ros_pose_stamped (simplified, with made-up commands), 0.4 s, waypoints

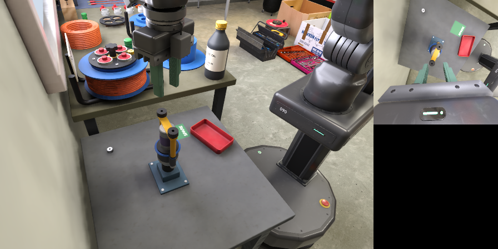R 598 -148 1003, 0 0 -100, -97 -25 0, 38. Base. Camera 818 179 1265, -47 -55 -69, -78 62 4
pose: {position: {x: 0.5975, y: -0.1483, z: 1.0030}, orientation: {x: 0.790, y: -0.613, z: -0.001, w: 0.002}}
gripper: {position: 0.0378}
base: {forward: 0.0000, left: 0.0000, turn_left: 0.000}

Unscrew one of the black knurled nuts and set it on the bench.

pose: {position: {x: 0.5990, y: -0.1422, z: 0.9929}, orientation: {x: 0.687, y: -0.727, z: 0.000, w: 0.001}}
base: {forward: 0.0001, left: 0.0000, turn_left: 0.000}
